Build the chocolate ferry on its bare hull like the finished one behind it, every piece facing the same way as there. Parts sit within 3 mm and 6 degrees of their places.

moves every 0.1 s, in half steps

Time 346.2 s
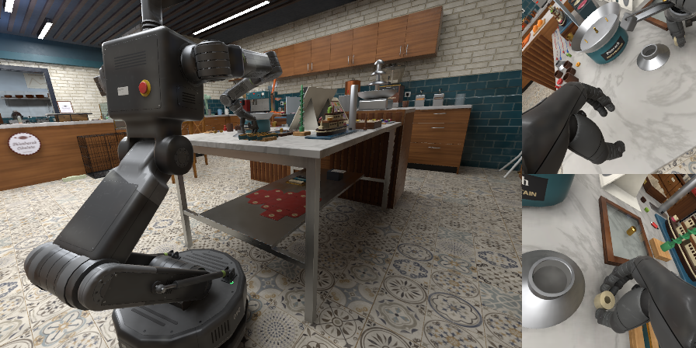C516 R484534563500600500594500535024t515525625i524564626m506566626r490540566l479539559e512461499 L409500572500600500429500429048t515485625i524422626m506422626r491460566l479461559e315465540

Rt500501500i500498500m500494500
Rm500494499
Rt500503499i499497499m500499499
Rt500509498i499495498m500499499
Rt501513497i499493498m500497499r500500497l500500498
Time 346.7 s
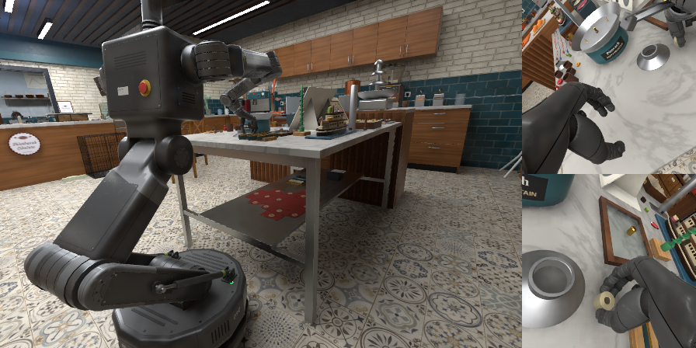C516 R484534563500600500594500535021t515526625i524562626m506562625r490540566l479539559e512461499 L409500572500600500429500429048t515485625i524422626m506422626r491460566l479461559e315465540

Rt501513497i499493498m500496498l501500497
R501492499i499492498m500495498r500500497
R501482499t502512497r500500497l501501498
R503466497t502513497r500500497l500500498
R506452494500502500500r500500497l500500498
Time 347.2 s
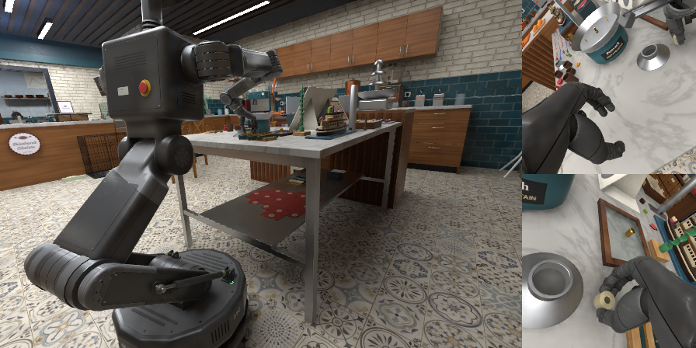C516 R484531563500600500594500535020t514527624i525561626m507562625r490540561l479540555e513459499 L409500572500600500429500429048t515485625i524422626m506422626r491460566l479461559e315465540

R522440486500506500500r500500497l500500498
R548432471500510500500m499495498l500501498e533458468
R576432456500514500500r500501498l500501498e552456450
R595442445500516500500e563464435
R605452438500516500500e565472427
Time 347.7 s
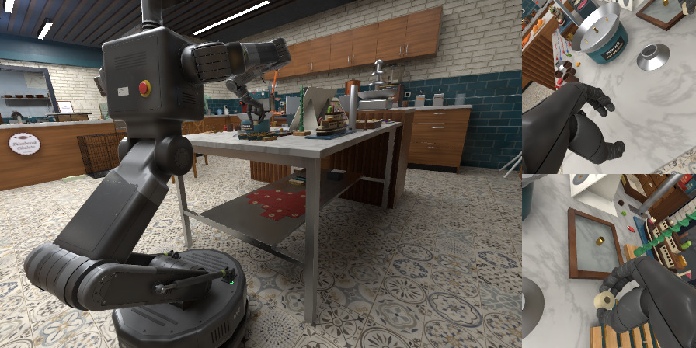C516 R497516556500600500596500527019t514527624i525561626m506561625r491541558l479541552e523450489 L409500572500600500429500429048t515485625i524422626m506422626r491460566l479461559e315465540

R608462435500516500500r499501499l500501499
R611462438500516500500
R611462446500516500500
R615460450499516499500t503514497r500501499l500500499e541488429
R618462456499516499500e534490430
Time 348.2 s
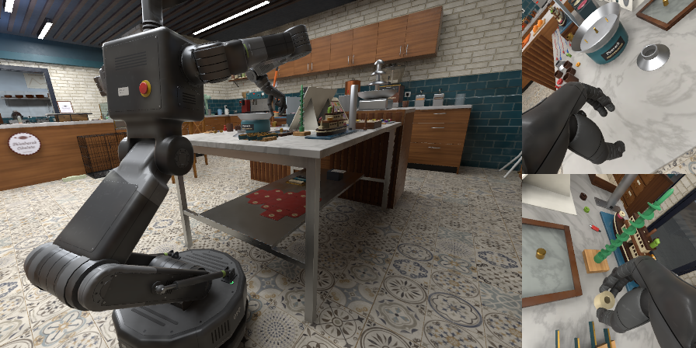C516 R525507543500600500599500513019t515527624i525561626m506561625r490542557l478542551e537447470 L409500572500600500429500429048t515485625i524422626m506422626r491460566l479461559e315465540

R620460463500516500500e527492437
R621462470500516500500e522500449
R620462477500516500500e515500462
R621462484499516499500i498491497e508500477
R623460491501516499500e501494493
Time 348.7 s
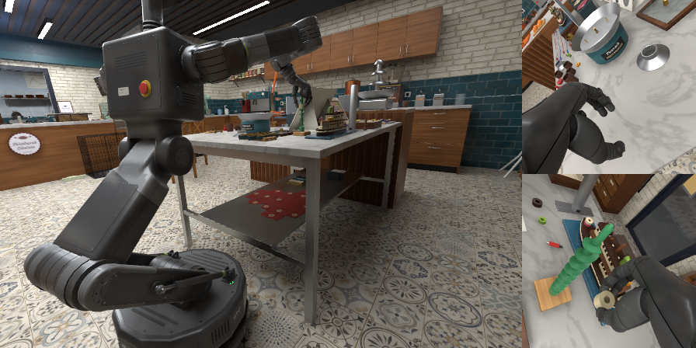C516 R556498537499600500600501500019t515527625i525562626m506561625r490542556l478542551e543446458 L410500572500600500429500429048t515485625i524422626m506422626r491460566l479461559e315465540

R622462495501516499500e497496503
R620462497501514499500e495500517
R619464498500514497500e488498533
R606478500500514497500
R585498502501512499500
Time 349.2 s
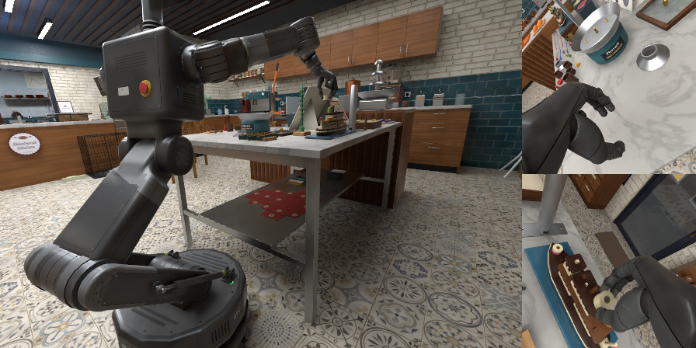C516 R586489537500600500599500487019t515527625i524562626m506561625r490542556l478542551e541445463 L410500572500600500429500429048t515485625i524422626m506422626r491460566l479461559e315465540

R557518502501508499500
R527526501
R506522500
Rt501513497m500496499
hold
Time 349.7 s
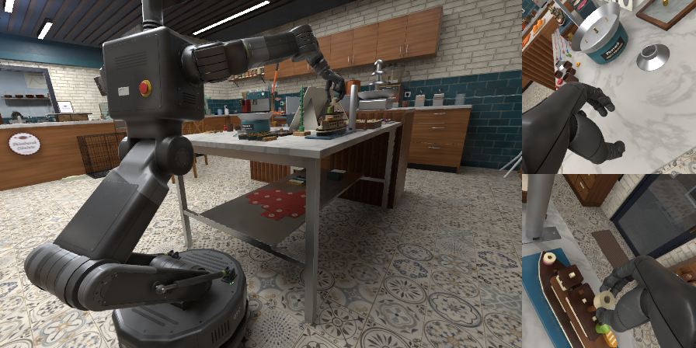C516 R593494537500600501599500483019t515527625i524562626m506561625r490542556l478542551e540449466 L410500572500600500429500429048t515485625i524422626m506422626r491460566l479461559e315465540

hold
hold
hold
R497498500
hold
R496498499
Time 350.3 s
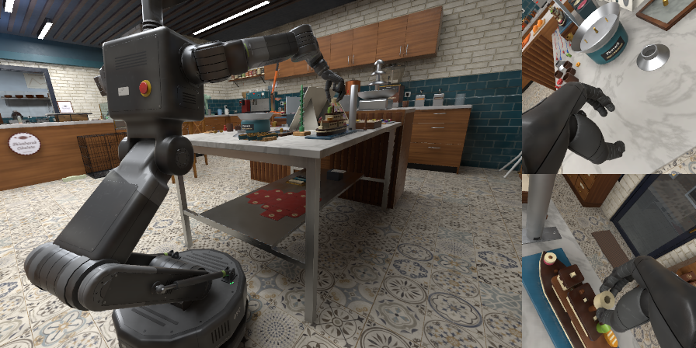C516 R593494537500600501599500483019t515527625i524562626m506561625r490542556l478542551e540449466 L410500572500600500429500429048t515485625i524422626m506422626r491460566l479461559e315465540

hold
hold
hold
R499500499
R499502496499500499500
R497506494
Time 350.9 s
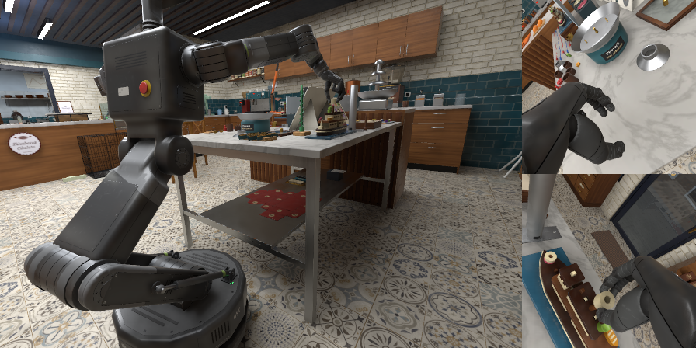C516 R593495537501600500599499483019t515527625i524562626m506561625r490542556l478542551e540449466 L410500572500600500429500429048t515485625i524422626m506422626r491460566l479461559e315465540

R496506493497500497500
R496508493
R497508494
R499508496
R499508499
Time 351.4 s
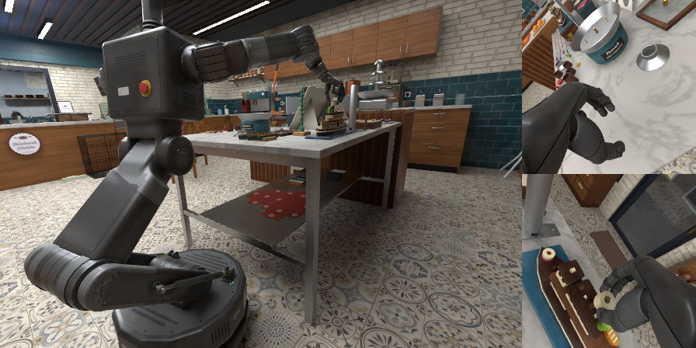C516 R592497536502600499599498483019t515527625i524561626m506561625r490542556l478542551e541450465 L410500572500600500429500429048t515485625i524422626m506422626r491460566l479461559e315465540

R499508499
R499510499
R499508499
R499510499
R499508499
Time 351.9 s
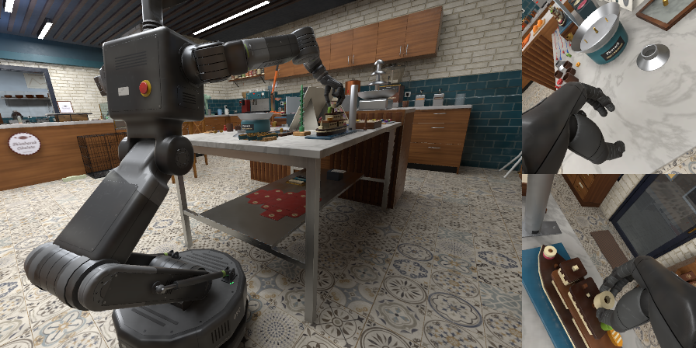C516 R592501536502600499599498483019t514527625i524561626m506561625r490542556l478542551e541451465 L410500572500600500429500429048t515485625i524422626m506422626r491460566l479461559e315465540

R499508499
R499508499
R499510499
R500508497
R500508497
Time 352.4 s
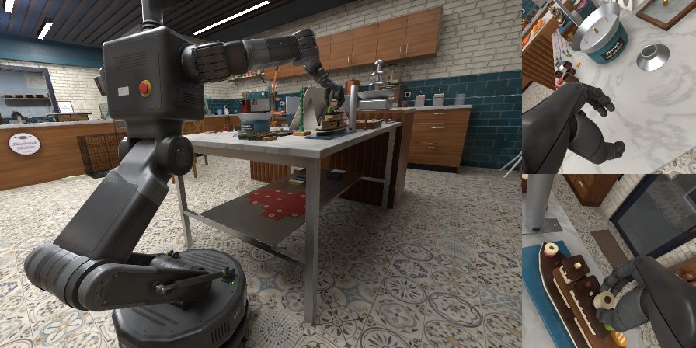C516 R592503536502600499599498483019t514527625i524561626m506561625r490542556l478542551e541453465 L410500572500600500429500429048t515485625i524422626m506422626r491460566l479461559e315465540

R499508499
R499510499
R499508499
R500508497
R499506499
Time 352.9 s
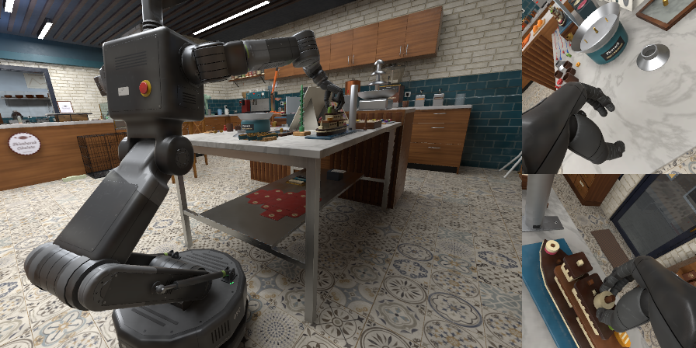C516 R592506536502600499599498483019t514527625i524561626m506561625r490542556l478542551e542454465 L410500572500600500429500429048t515485625i524422626m506422626r491460566l479461559e315465540

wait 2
Rt501507499i499495499m500498499
R499498499t500499500i500499500m500499500
Ri500501500m500501500
R499496499t500499500i500502500m500502500
R499490499t500499500i500502500m500503500
R500478497t500498500i500503500m500503500
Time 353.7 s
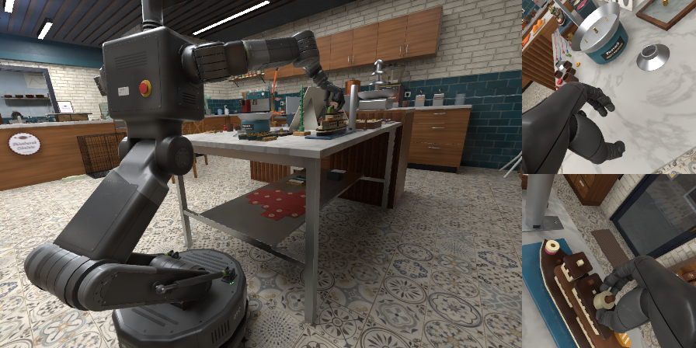C516 R592505536502600499599498483024t514525625i525564626m506564626r490542556l478542551e542454465 L410500572500600500429500429048t515485625i524422626m506422626r491460566l479461559e315465540

R500464497t501493500i500509500m500509500r500500503l500499503e494478503
R497452497t501495500i499508500r500499504
R497438497t501498500i499505499r500497504l501498506
R499434499r500499505
R499442499r500499505l500500503
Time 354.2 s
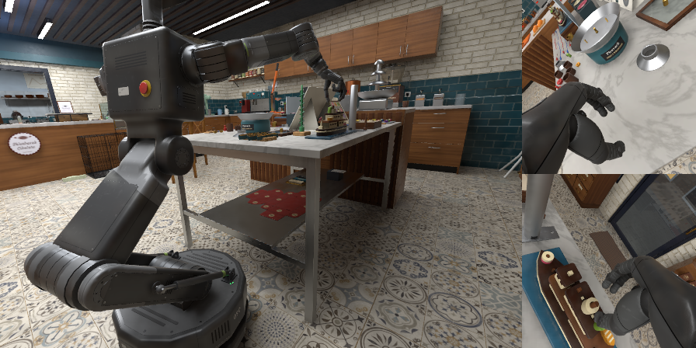C516 R592492536502600499599498483037t515520625i524572625m506572626r490540562l479539557e540448465 L409500572500600500429500429048t515485625i524422626m506422626r491460566l479461559e315465540

R499462499t500501500r500501503l500500502
R500480497r500500502l500500502
Rr500500502
hold
hold
B501503504
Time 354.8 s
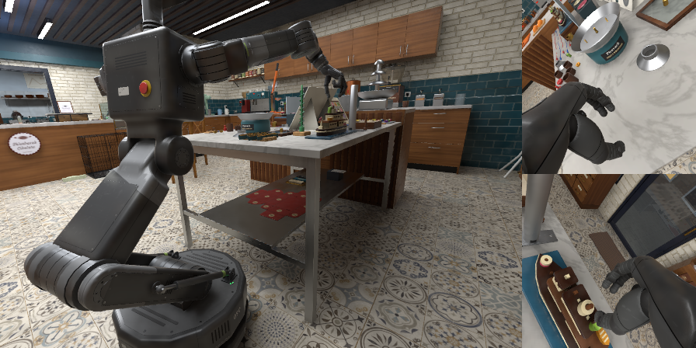C516 R593489536502600499599498483036t515521625i524572625m506572626r490540566l478539559e539446466 L410500572500600500429500429048t515485625i524422626m506422626r491460566l479461559e315465540

B503513515
B505527532
R489494506 B507542548
B509552560
B510559567
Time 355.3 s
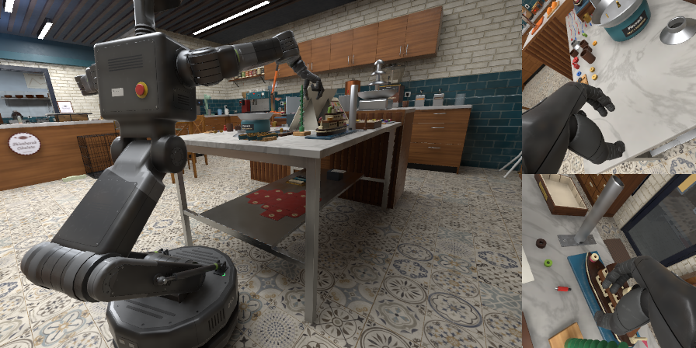C516 R566489568501600499600499496036t515521625i524572625m506572626r490540566l478539559e522446491 L380500579500600500439500421048t515485625i524422626m506422626r491460566l479461559e289465535

B509560569
B509558568
B508552562
B507543551
B505531535
